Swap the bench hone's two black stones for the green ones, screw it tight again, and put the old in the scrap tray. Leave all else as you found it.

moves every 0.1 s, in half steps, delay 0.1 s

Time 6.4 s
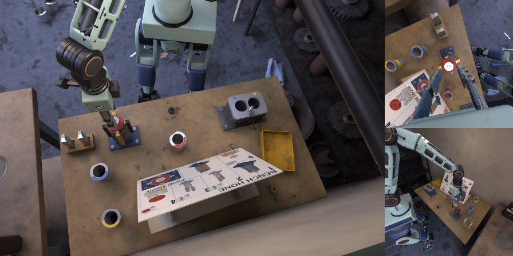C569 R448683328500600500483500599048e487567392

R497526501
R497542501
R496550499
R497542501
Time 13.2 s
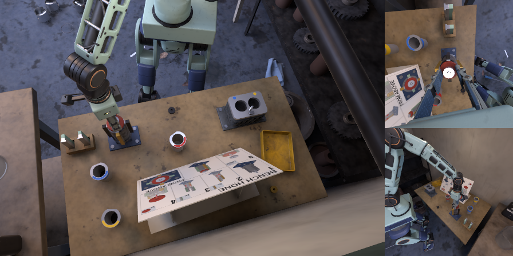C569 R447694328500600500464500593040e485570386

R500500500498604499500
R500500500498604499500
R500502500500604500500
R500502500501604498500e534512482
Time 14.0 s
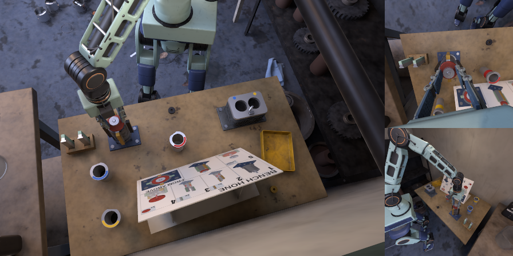C569 R447694328500600500593500536040e497574381

R500502500500596500485
R500500500500558500500
R500500500500510500500
R500500500500456500500
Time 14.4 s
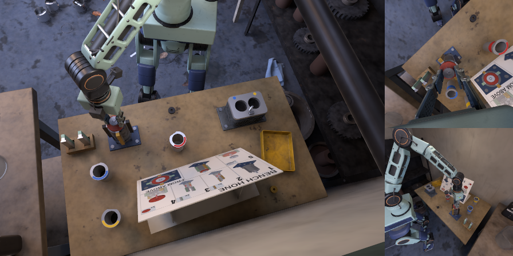C569 R447694328500600500598500483031e502576378

R500500500500416500500
R500500500500398500500
R500500500500396500500
R500500500500396500500
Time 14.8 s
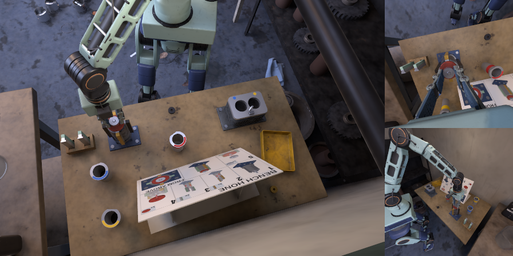C569 R447694328500600500590500543030e497574380

R500500500500398500500
R500498500500396500500
R500498500500396500500
R500498500500396500500
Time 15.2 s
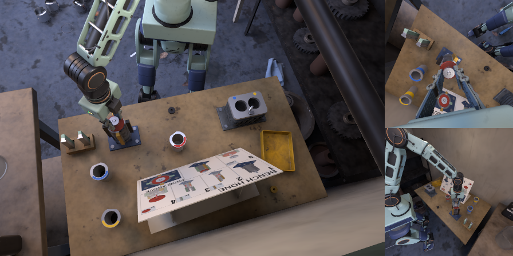C569 R447694328500600500534500594030e491572383

R500498500500396500500
R500498500499396502500
R500498500499396502500
R498498499500398500500
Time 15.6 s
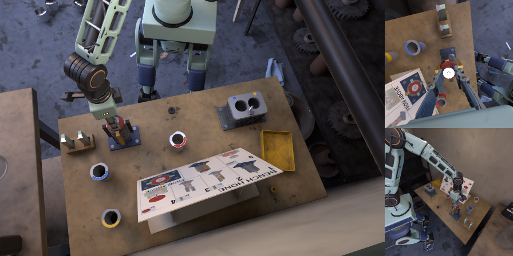C569 R447694328500600500458500591030e486570386

R498498499502398501500
R498498499502396501500
R498498499500398500500
R498498499499396502500
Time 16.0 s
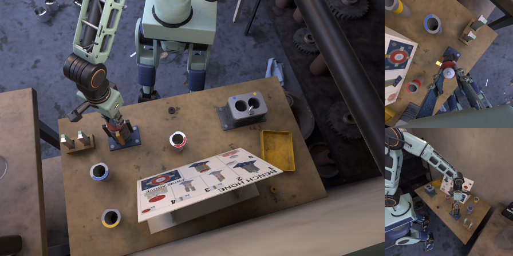C569 R447694328500600501406500535030e480569388

R498498499499398502500
R498498499499398502500
R498498499499396502500
R498498499499396502500
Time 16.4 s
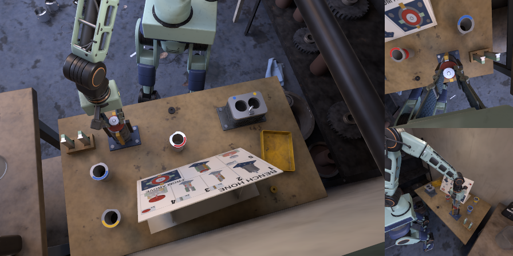C569 R447694328500600500408500460030e476569390

R498498499499396502500
R498498499499398502500
R498498499499398502500
R498498499499398502500
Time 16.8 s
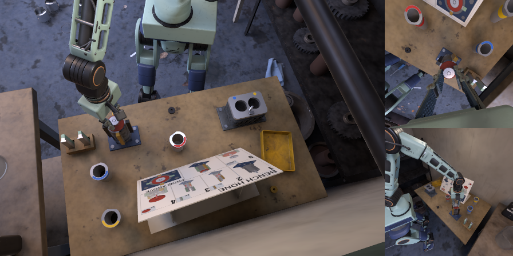C569 R447694328500600500463501407030e471569392

R498498499499396502500
R498496499499396502500
R498496499499396502500
R498496499499396502500
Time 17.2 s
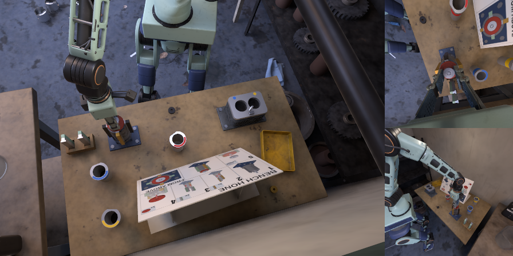C569 R448694328500600500539500408030e466569394

R498496499499402502500
R498496499499440502500
R498496499500478500500
hold
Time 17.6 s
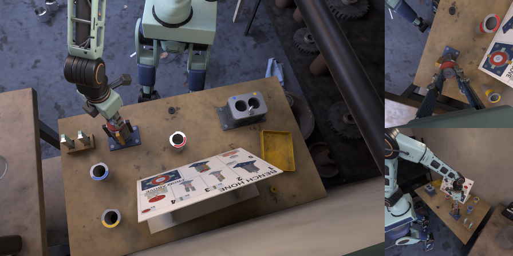C569 R448694328500600500582500443030e462570396

hold
R500500500500500500500
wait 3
R498498499500504500511
R497498501499514502500
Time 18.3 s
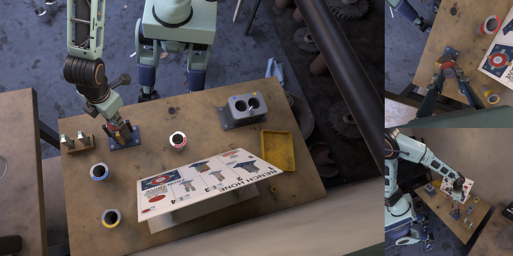C569 R448694328500600500583500444030e462570396

R499498502499548502500
R502500501500584500500
R501500498501600498500
R500500500499604497500
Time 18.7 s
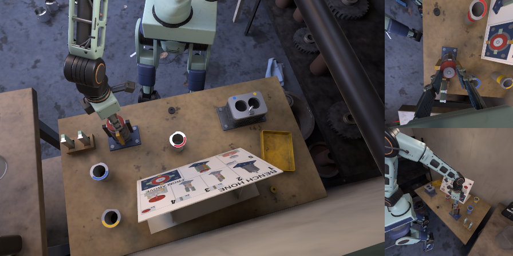C569 R447694328500600500551500414041e465569395

R502500501498602499500
R502500501500604500500
R500500500501604498500
R498500499501604498500
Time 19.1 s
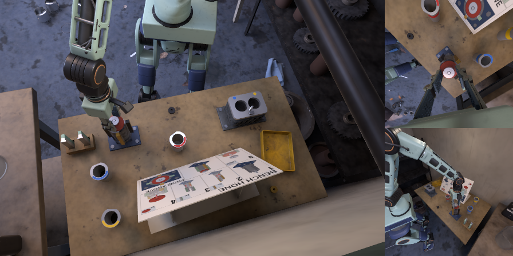C569 R447694328500600500476500403041e469569393

R500500500500604500500
R502500501500602500500
R500500500500604500500
R500500500500604500500
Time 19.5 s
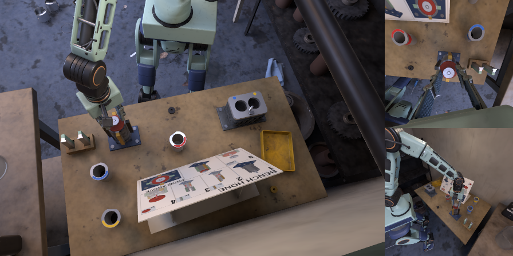C569 R447694328500600500415500448041e474569392

R500502500498604499500
R500502500498604499500
R500500500501604498500
R500500500501604498500
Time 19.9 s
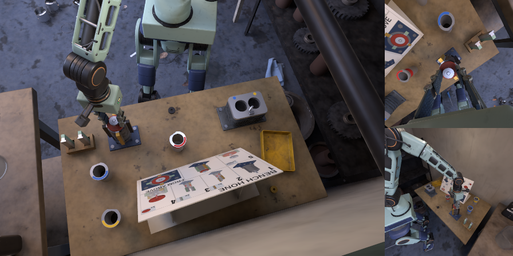C569 R447694328500600500403500523041e478569390

R500500500500604500500
R502500501500604500500
R502500501498604499500
R500500500498604499500
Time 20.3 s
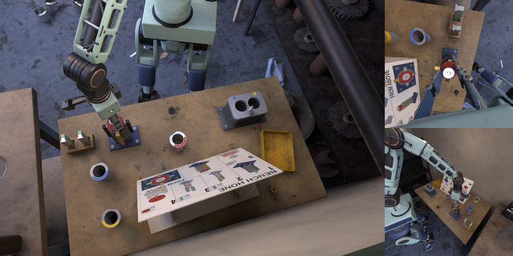C569 R447694328500600500446500584041e483569388

R500500500500606500500
R500500500501602498500
R500500500500602500500
R498500499500604500500
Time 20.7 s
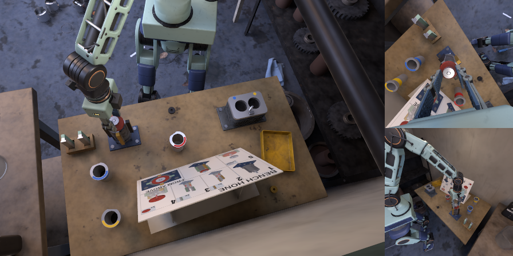C569 R447694328500600500522500598041e487570385

R500502500500604500500
R500502500500602500500
R502500501498602499500
R502500501498604499500e534514484
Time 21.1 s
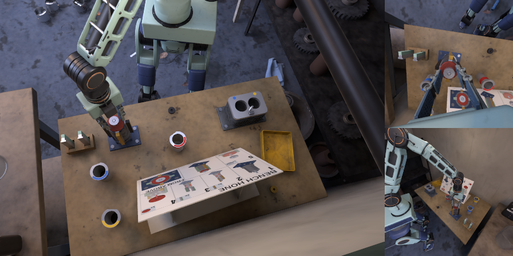C569 R447694328500600500584500554041e493572382

R500500500500602500500
R501500498500596500484
R500500500500558500500
R499502502500510500500
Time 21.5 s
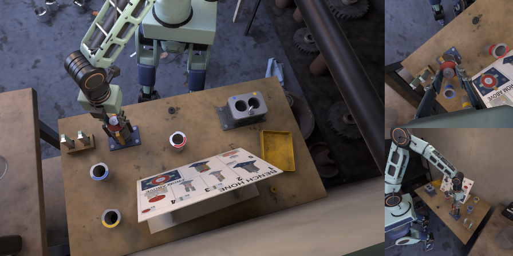C569 R447693328500600500599500485034e500575379

R500500500500456500500
R500500500502416501500
R500500500502398501500
R500500500500396500500
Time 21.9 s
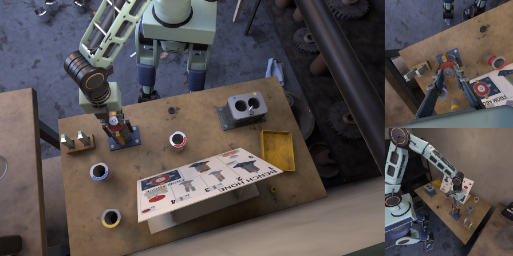C569 R447693328500600500597500524030e498574380

R500500500500396500500
R500500500500396500500
R500500500500398500500
R500500500500396500500
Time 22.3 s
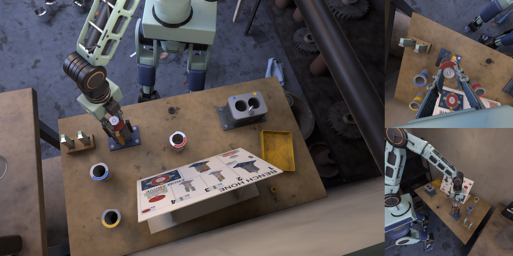C569 R447694328500600500552500586030e491572383

R500500500499396502500
R500500500499398502500
R500500500500398500500
R498500499500396500500
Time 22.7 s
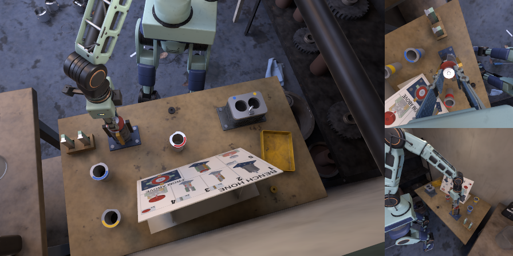C569 R447694328500600500477500597030e486570386

R500498500500396500500
R498498499500396500500
R500498500499398502500
R498498499499398502500
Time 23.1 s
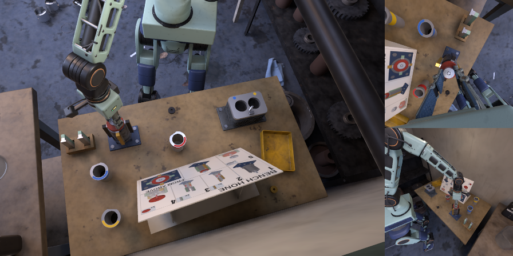C569 R447694328500600500415500553030e481569388

R498498499501396503500
R498498499501396503500
R498498499501396503500
R498498499501394503500
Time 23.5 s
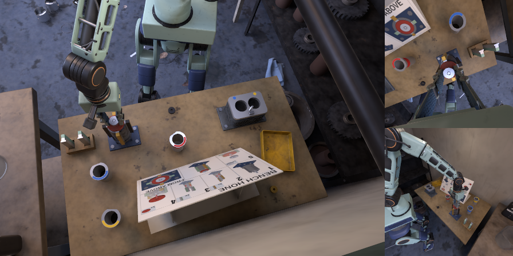C569 R447694328500600500402500479030e476569390

R498498499499396502500
R497498501499396502500
R498498499499398502500
R498498499499396502500
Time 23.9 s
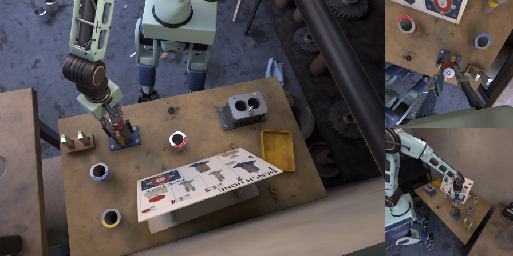C569 R448694328500600500446501416030e472569392

R498498499499396502500
R497498501499396502500
R497498501499396502500
R497498501499398502500
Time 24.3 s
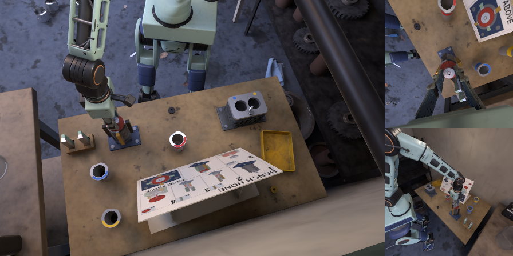C569 R448694328501600501521501402030e467569394

R498498499499398502500
R498498499499404502500
R498498499499440502500
R497498501499478502500
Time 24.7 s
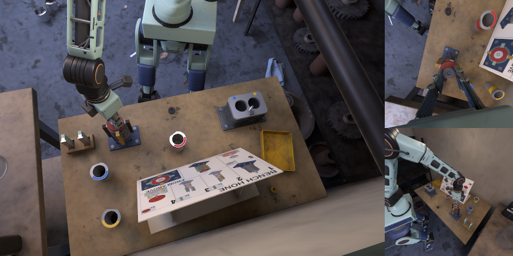C569 R448694328500600501580500440030e462570396

hold
hold
R500500500500500500500
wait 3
R498498499500504500511
R497498501499514502500
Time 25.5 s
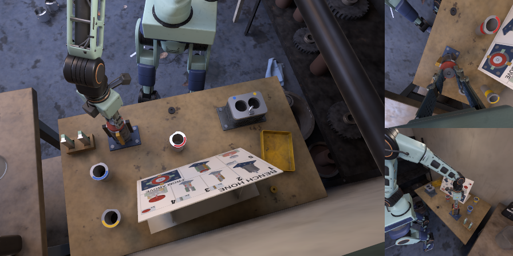C569 R448694328500600501583500444030e462570396

R497498501499548502500
R502500501498584499500
R501500498499600497500
R500500500501604498500
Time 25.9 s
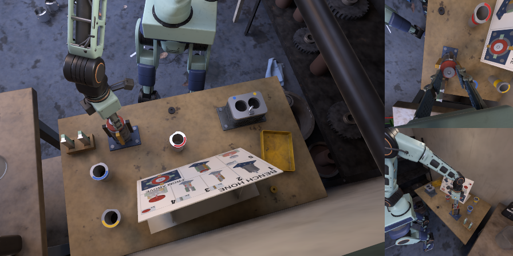C569 R447693328500600500559500419041e464569396

R500500500500604500500
R502500501500604500500
R502500501500602500500
R500500500501602498500
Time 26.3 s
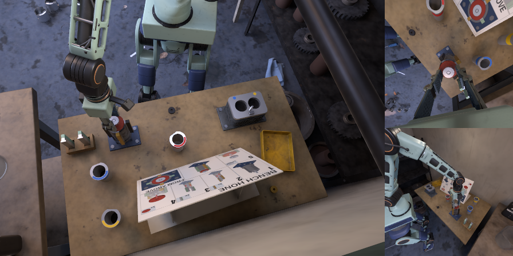C569 R447693328500600500485500401041e469569394

R500502500499602497500
R500502500498604499500
R500500500500606500500
R500500500500604500500
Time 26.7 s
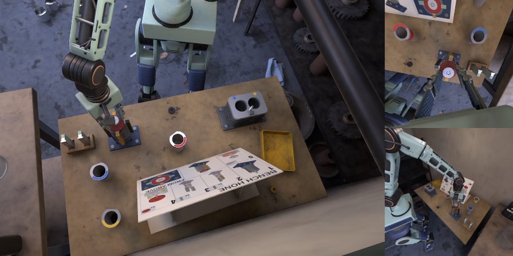C569 R447693328500600500420500440041e473569392

R500500500501602498500
R500500500501604498500
R500500500500602500500
R500500500500604500500
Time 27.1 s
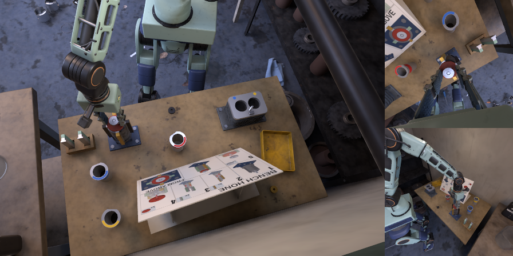C569 R447693328500600500401500513041e477569390

R500500500498602499500
R500500500498606499500
R502500501500604500500
R502500501501604498500
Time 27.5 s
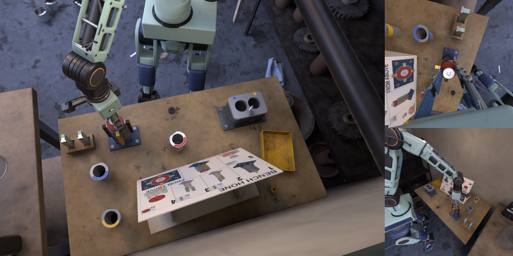C569 R447693328500600500439500579041e482569388

R500500500501604498500
R498502499500602500500
R500502500500602500500
R502500501500604500500
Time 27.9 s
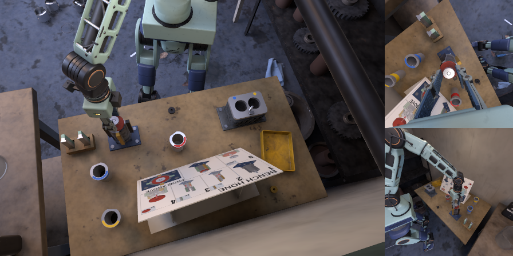C569 R447693328500600500512500599041e487570386

R500500500500604500500
R500500500500604500500
R500500500500604500500
R500500500500604500500
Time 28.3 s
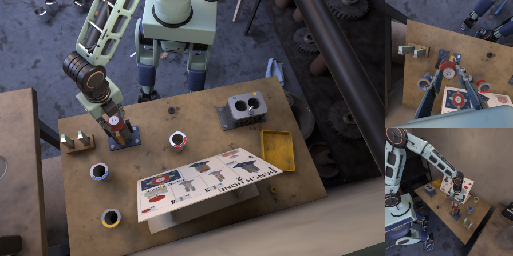C569 R447693328500600500578500562041e492572383

R500502500500604500500
R500502500500596500485
R500500500500560500500
R500500500500512500500
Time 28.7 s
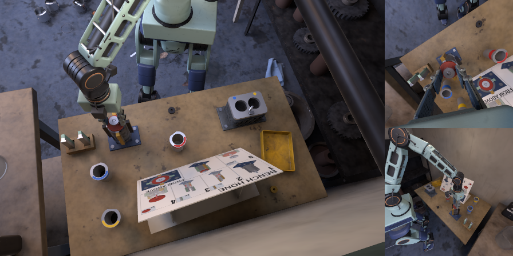C569 R447693328500600500600500492041e498574380

R500500500500456500500
R500500500500416500500
R500500500500400500500
R500500500499396502495
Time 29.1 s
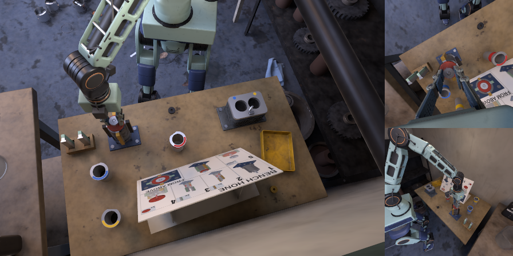C569 R447693328500600500599500515030e496573381

R500500500499396502500
R500498500500394500500
R500498500500396500500
R500498500500398500500
